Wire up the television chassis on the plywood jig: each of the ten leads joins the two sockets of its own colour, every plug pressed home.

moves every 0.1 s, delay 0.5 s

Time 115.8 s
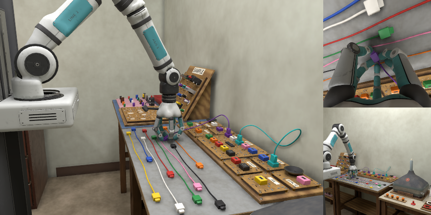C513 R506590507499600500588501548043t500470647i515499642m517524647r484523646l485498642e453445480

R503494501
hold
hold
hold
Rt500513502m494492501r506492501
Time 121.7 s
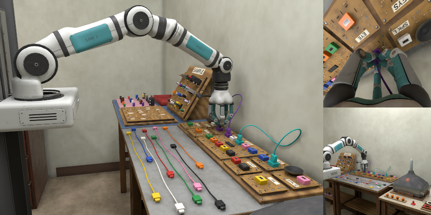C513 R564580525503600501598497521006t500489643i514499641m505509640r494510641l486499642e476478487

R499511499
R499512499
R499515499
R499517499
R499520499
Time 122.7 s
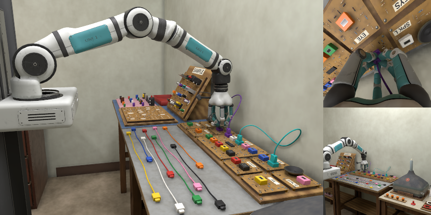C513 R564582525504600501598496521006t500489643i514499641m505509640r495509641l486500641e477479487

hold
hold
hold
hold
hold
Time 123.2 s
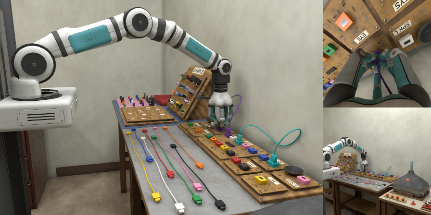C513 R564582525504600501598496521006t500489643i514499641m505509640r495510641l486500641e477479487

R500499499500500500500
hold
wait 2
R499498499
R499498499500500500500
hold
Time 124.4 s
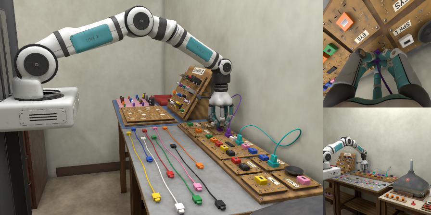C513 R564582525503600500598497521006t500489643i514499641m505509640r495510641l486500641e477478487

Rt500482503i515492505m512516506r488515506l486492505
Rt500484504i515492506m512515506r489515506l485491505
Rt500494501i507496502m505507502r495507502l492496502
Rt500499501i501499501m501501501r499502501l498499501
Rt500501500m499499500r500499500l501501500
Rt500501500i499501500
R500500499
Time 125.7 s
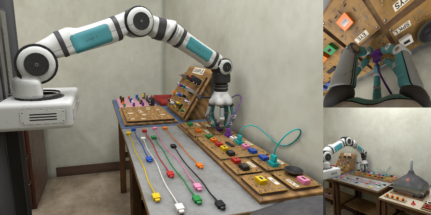C513 R565582525503600500598497521043t500470647i528491647m517523647r483524647l472491647e477478487

R499487499
R497483498
R492481497
R483480495
R468481489500498500500
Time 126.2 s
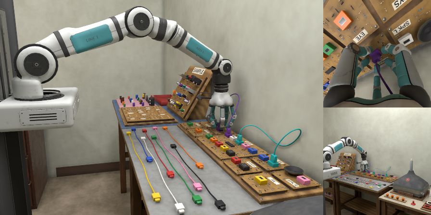C513 R565581525504600501598496521043t500470647i528491647m517523647r483524647l472491647e476478487

R457484482500497500500
R458490466500491501500
R466497449500483501500
R475500439500479501500
R480500435500478501500
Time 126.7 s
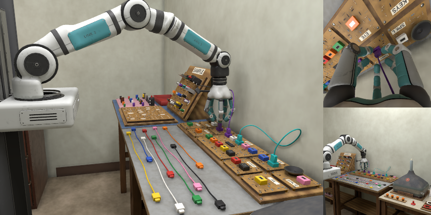C513 R557572523504600501598496522043t500471647i528491647m517523647r483524647l472491647e470465485

R481500434500476500500
R481501434500475499500
R482503435499474500500
R483503435499474501500
R482503435499474501500
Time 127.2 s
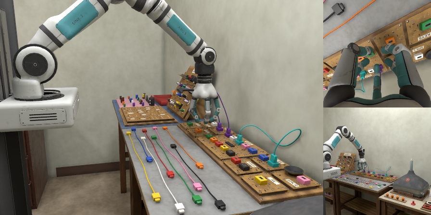C513 R540571496501600501587498550043t500471647i528491647m517523647r483524647l472491647e460448472

R481503435499473500500
R482503435499473500500
R482503436499474500500
R482503436498475500500
R482503435498475500500
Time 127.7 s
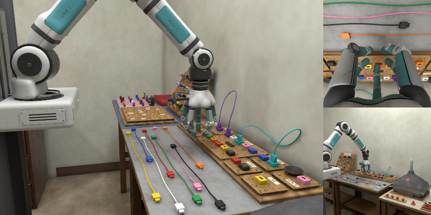C513 R531572464501600502557498582043t500471647i528491647m517523647r483524647l472491647e454440456

R482503435498476500500
R482503436498478500500
R482504437499482500500
R483505438499488500500
R487507452499494500500
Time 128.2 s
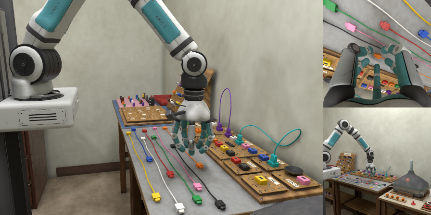C513 R519574425501600501506499600043t500471647i528491647m517523647r483524647l472491647e450439442

R491509471
R496507487499499500500
hold
R500499500
hold
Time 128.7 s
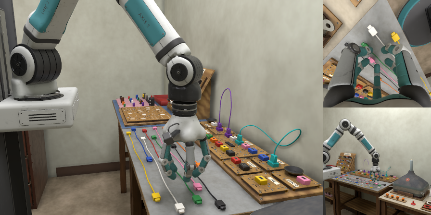C513 R510577392500600500478500598043t500471647i528491647m517523647r483524647l472491647e448441427

hold
hold
hold
R499499501
hold
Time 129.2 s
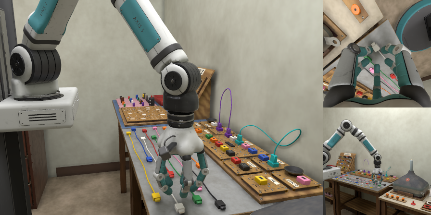C513 R509579389500600499477501597043t500471647i528491647m517523647r483524647l472491647e449443425

R499499501
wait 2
R498506500
R497513500
R497517499499500500500
R498516499
R499514500
R499511501
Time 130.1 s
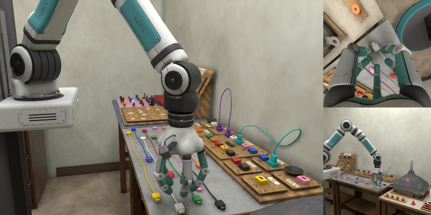C513 R509581389500600499477501597043t500471647i528491647m517523647r483524647l472491647e449443425

R499507501
R499504500
R499502500
Rt500501500
hold
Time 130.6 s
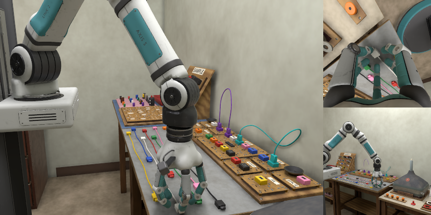C513 R508589389500600499477501597043t500471647i528491647m517523647r483524647l472491647e453447423

hold
Ri491503501l509503501
Ri482506492l518506492
Ri481506490l519506490
Ri481506489l519506489
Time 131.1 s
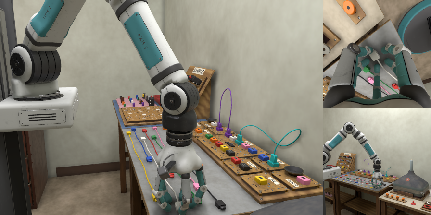C513 R508590389500600498477502597042t500471647i528491647m517523647r483524647l472491647e454448422

Ri482505488l518505488
Ri482503488l518503488
hold
Ri482501488l518500488
hold
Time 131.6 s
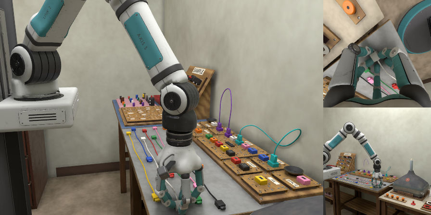C513 R508590389500600499477502597042t500471647i515497642m517523647r483524647l485497642e454448423

hold
R497489509
R495480516
R496485512
R498495504
hold
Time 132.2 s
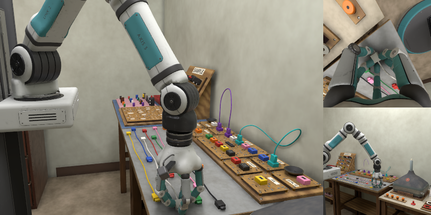C513 R508590389500600499477501597042t500471647i515498642m517523647r483524647l485498642e454448422

hold
R499499500
Rt500510500m494491500r507491500
Rt500519498m493490499r507490499
Rt500528488m488484490r512484490
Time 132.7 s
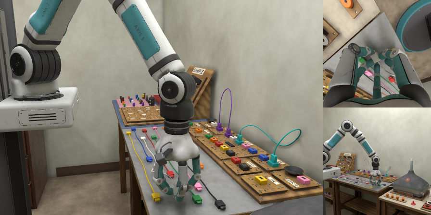C513 R507585393500600498477502597042t500471647i515498642m517523647r483524647l485498642e451444426

Rt500530482m488484489r512484489
Rt500528482i482498489m489484488r512484488l518497489
Rt500517489i481499488m491484487r510484487l519499488
Rt500516490m492483487r509484487
Rt500515490i480499488
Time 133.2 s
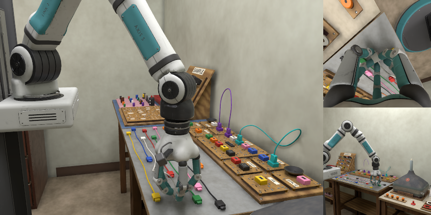C513 R507585393500600499477501597025t500480648i515500641m512516647r488516647l485499641e451444426

Ri480500487l519500487
hold
hold
hold
hold
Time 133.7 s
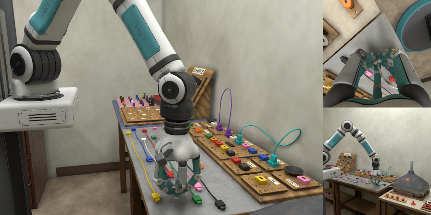C513 R507585393500600499477501597008t500489644i515499641m507511642r493511642l486499641e451444426

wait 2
R499490500t500507496i491499497m496492496r505492496l508499498
R501480502t500520485i475504483m486479481r515479481l524504484
R506469512500504500500t500530474i464508467m479469465r521469465l536507468
R514463525501508500500l536507467
R523471539501515501500m480471466r520471466
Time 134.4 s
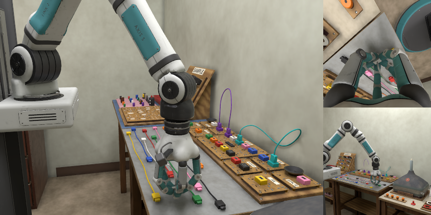C513 R507585393500600499477501597008t500489644i515499641m507511642r493511641l486499640e451444426

R530486549501521501500m481471467
R533496554502524501500
R533498555503526500500i464507467
R531499556503528500500
R529499556502528499500
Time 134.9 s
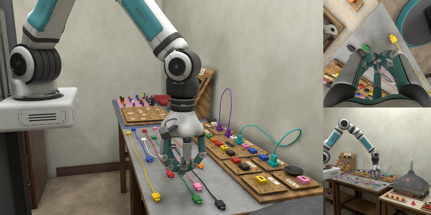C513 R515570406499600499495501600006t500489644i514500641m505510641r494509641l486498641e446438434

R526500557502529499500
R525499558503529499500
R524499558503529499500m480470465r521471465
R523499559502529499500
R523499559502528498500
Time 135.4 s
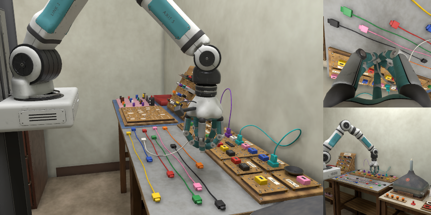C513 R532569434499600502539498592006t500489644i514500641m505510641r494509641l486498641e455442445

R524499558502527498500
R528499555502525498500
R533500551502523498500
R540501542502518499500
R542503531501511499500
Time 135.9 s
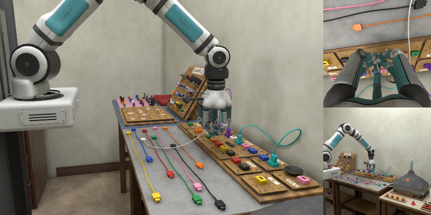C513 R546569467503600505581494558006t500489644i514500641m505510641r494509641l486498641e462447458

R530509517501505499500
R515512506
R505507500
hold
hold
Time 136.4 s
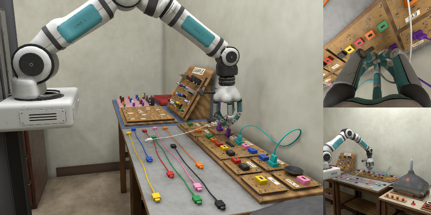C513 R568571493507600505597492524006t500489644i514500641m505510641r494509641l486498641e473462470

hold
hold
R499499498
R499499497
hold
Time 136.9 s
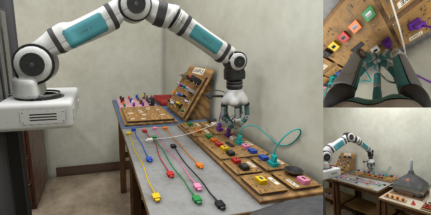C513 R571574494508600505597491524006t500489644i514500641m505510641r494509641l486498641e476467471

hold
hold
hold
Ri487502489l512502489
Ri509497499l491497499
Ri509497500l490497500
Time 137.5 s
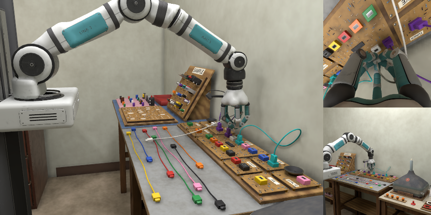C513 R571574493508600505597491524006t500489644i514500641m505510641r494509641l486498641e476467470

Ri520494508m480471466l480494508
Ri520493507r521472466l480493507
Ri520493506l480493506
Ri521492504m481472467l479493504
Ri521493503l478493503
Ri522493501l478493501
Rt500532473i522493499r521473467l478492499
hold
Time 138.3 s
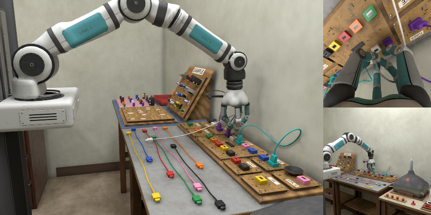C513 R571574493508600505597491524005t500487644i536492647m505508641r494508641l464490647e476467470

hold
hold
hold
hold
R501504500498502502500
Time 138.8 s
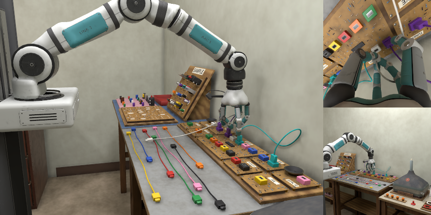C513 R571574493508600505597491524005t500487644i564483649m505508641r494508641l435481649e476467470

R503509500496503503500
R502511501497502502500
R500510500499501501500
R500507499
R500505499
R499503500
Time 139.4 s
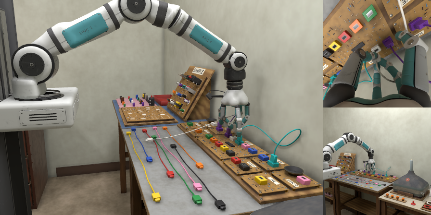C513 R571575493506600503597494522005t500487644i570481648m505508641r494508641l429479648e478470471

R499503500
hold
R500502499
hold
hold
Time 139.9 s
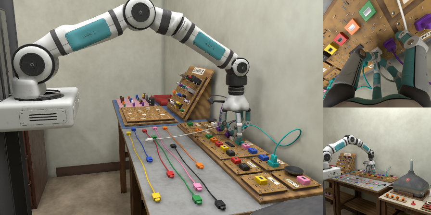C513 R572580494504600501598496521005t500487644i570481648m505508641r494507641l429479648e479473472

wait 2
R500503499
R500505499
R500506499
R499509499
R499511500
R499513500
R499514499
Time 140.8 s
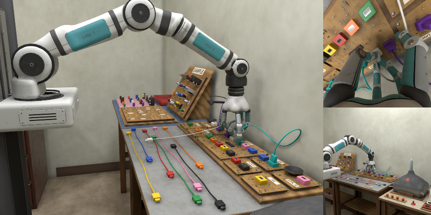C513 R572581494504600501598496521005t500487645i570481648m505508641r494507641l429479648e480474472

R499516499
R499514499
R499516499
R499519499
R499521499i519493493l482494493
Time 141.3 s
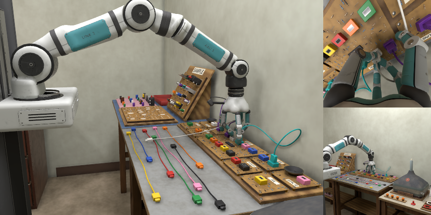C513 R572582494504600501598495521005t500487644i570481648m505508641r494507641l429479648e480475472

R499523499i519493494
R499526500i518494493l482495493
R499527500i514495493l486496493
R502502500500500500500
hold
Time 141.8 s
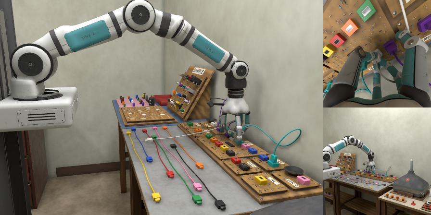C513 R572583494505600501598495521005t500487644i578478646m505507640r494507640l422476646e480475472

hold
hold
hold
hold
Rt500508492m497496494r503496494
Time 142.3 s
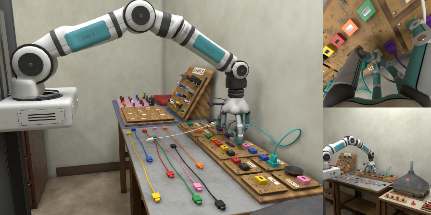C513 R572582494504600501598496521005t500486644i595472639m505507640r494506640l405471638e480475472

Rt500487497m506508500r494508500
Rt500487496
Rt500487496m505508500r495508500
R499498499t500485501i500499501m507510501r494510501l500499501
Rt500491505i499499503m508512505r493512505l501499503
Rt500495507i497499504m506510507r494509506l503500504
Ri499499503m503505505r498504505l502500503
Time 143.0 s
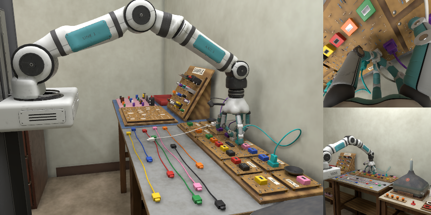C513 R572583494505600501598495521017t500478641i596472638m508510639r491510639l404471638e480476472

Ri500499501m501503504r500501503l500499502
hold
Ri500499500l500499500
hold
Rt500502500i488503505l512504505
